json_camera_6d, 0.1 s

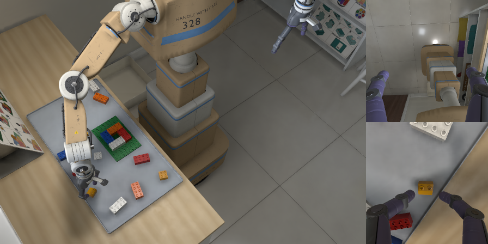R -352 254 1477, -6 54 84, -40 76 -51, 40, tips 0 -28 146, 0 28 147. L 371 -284 1355, -6 54 84, -78 50 -38, 126, tips 0 75 146, 0 -74 147. Base. Camera 1458, 6 -54 -84
{"right": {"position": [-0.352, 0.254, 1.477], "rotation": [0.915, 0.364, -0.173, -0.399, 0.759, -0.515], "gripper": 0.040, "thumb": [0.000, -0.028, 0.146], "index": [0.000, 0.028, 0.147]}, "left": {"position": [0.371, -0.284, 1.355], "rotation": [0.622, 0.678, -0.393, -0.781, 0.499, -0.375], "gripper": 0.126, "thumb": [0.000, 0.075, 0.146], "index": [0.000, -0.074, 0.147]}, "base": [0.000, 0.000, 0.000]}

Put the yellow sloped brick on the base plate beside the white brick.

{"right": {"position": [-0.351, 0.256, 1.478], "rotation": [0.916, 0.363, -0.172, -0.397, 0.758, -0.516], "gripper": 0.040, "thumb": [0.000, -0.029, 0.146], "index": [0.000, 0.028, 0.146]}, "left": {"position": [0.371, -0.282, 1.357], "rotation": [0.622, 0.678, -0.393, -0.781, 0.499, -0.376], "gripper": 0.126, "thumb": [0.000, 0.075, 0.146], "index": [0.000, -0.074, 0.147]}, "base": [0.000, 0.000, 0.000]}
